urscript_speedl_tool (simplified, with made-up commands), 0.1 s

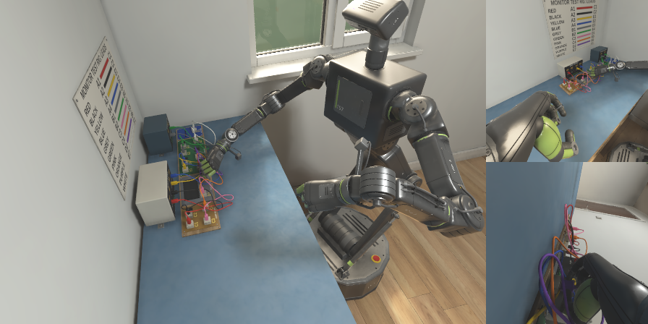R -264 859 947, -85 46 -25, 20 -16 -97, 6, tips 14 32 106, 18 62 109, 7 45 62, -10 44 56, -22 42 51. L 148 610 552, 6 87 49, 99 1 -14, 15, tips 17 -26 106, 17 -68 108, 7 -44 74, -10 -40 66, -22 -39 60. Base. Camera 898, -6 65 76, 100 9 0

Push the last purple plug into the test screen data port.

right: speedl(in_tool([0.000, 0.000, 0.000, 0.00, 0.00, 0.00]), a=5)
right: rq_move(255)
right: set_thumb([0.000, 0.000, 0.000])
right: set_index([0.000, 0.000, 0.000])
right: set_middle([0.000, 0.000, 0.000])
right: set_ring([0.000, 0.000, 0.000])
right: set_little([0.000, 0.000, 0.000])
left: speedl(in_tool([0.000, 0.000, 0.000, 0.00, 0.00, 0.00]), a=5)
left: rq_move(213)
left: set_thumb([0.000, 0.000, 0.000])
left: set_index([0.000, 0.000, 0.000])
left: set_middle([0.000, 0.000, 0.000])
left: set_ring([0.000, 0.000, 0.000])
left: set_little([0.000, 0.000, 0.000])
set_base([0.000, 0.000, 0.00])
